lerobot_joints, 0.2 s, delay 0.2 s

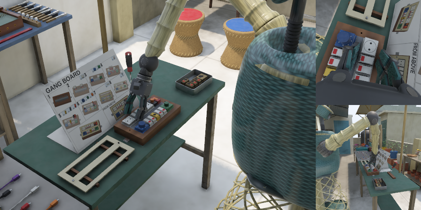R joints 126 18 26 117 3 -9 96, 648 -2 873, 7 53 -85, 99 -14 -1, 56. Torso joints 641. Base. Camera -111 1146 1905, 39 -71 -59, -88 -47 -2
{"j1.pos": 126.5, "j2.pos": 18.2, "j3.pos": 26.2, "j4.pos": 117.4, "j5.pos": 2.9, "j6.pos": -9.0, "j7.pos": 96.3, "grip.pos": 50, "t1.pos": 640.6, "forward.pos": 0.0, "left.pos": 0.0, "turn_left.pos": 0.0}

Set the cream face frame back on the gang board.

{"j1.pos": 129.5, "j2.pos": 15.7, "j3.pos": 26.7, "j4.pos": 117.0, "j5.pos": -3.0, "j6.pos": -11.4, "j7.pos": 96.9, "grip.pos": 32, "t1.pos": 641.1, "forward.pos": 0.0, "left.pos": 0.0, "turn_left.pos": 0.0}
